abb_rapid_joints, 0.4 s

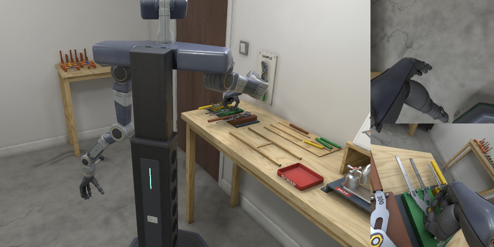R joints 26 71 -74 32 106 -77 -87, 621 -182 895, 0 4 -100, 10 99 4, 3, tips 18 33 106, 18 58 108, 6 43 66, -10 41 58, -21 40 53. L joints 90 12 -5 31 2 -35 -7, 108 469 495, -9 -47 -88, -15 -87 48, 96, tips 15 12 123, 21 -106 124, 4 -106 125, -13 -107 122, -28 -104 102. Torso joints 616. Base. Camera -1187 -453 1612, 87 26 -41, 29 -96 0
T_ROB_R: MoveAbsJ [25.7,70.8,-73.6,31.9,105.7,-76.9,-86.6], vmax, fine, tool0;
T_ROB_R: g_MoveTo 2.5;
T_ROB_R: Set_thumb [17.9,33.2,106.3];
T_ROB_R: Set_index [18.3,58.1,107.8];
T_ROB_R: Set_middle [6.2,43.5,65.8];
T_ROB_R: Set_ring [-9.8,41.0,58.2];
T_ROB_R: Set_little [-21.3,40.5,53.0];
T_ROB_L: MoveAbsJ [90.0,11.7,-4.9,31.3,2.3,-34.5,-6.8], vmax, fine, tool0;
T_ROB_L: g_MoveTo 96.0;
T_ROB_L: Set_thumb [15.1,12.0,123.1];
T_ROB_L: Set_index [21.1,-105.7,124.2];
T_ROB_L: Set_middle [4.0,-106.2,125.3];
T_ROB_L: Set_ring [-12.5,-106.9,121.5];
T_ROB_L: Set_little [-28.1,-104.4,102.2];
Set_torso [615.8];
Set_base [0.0,0.0,0.0];

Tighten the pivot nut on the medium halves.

T_ROB_R: MoveAbsJ [40.7,66.8,-82.5,60.9,89.1,-52.1,-38.1], vmax, fine, tool0;
T_ROB_R: g_MoveTo 0.0;
T_ROB_R: Set_thumb [18.1,40.2,103.0];
T_ROB_R: Set_index [19.5,50.4,104.1];
T_ROB_R: Set_middle [6.2,44.5,62.7];
T_ROB_R: Set_ring [-9.9,41.4,56.6];
T_ROB_R: Set_little [-21.4,41.6,51.3];
T_ROB_L: MoveAbsJ [89.9,11.7,-4.9,31.2,2.3,-34.4,-6.7], vmax, fine, tool0;
Set_base [0.1,-0.1,0.0];
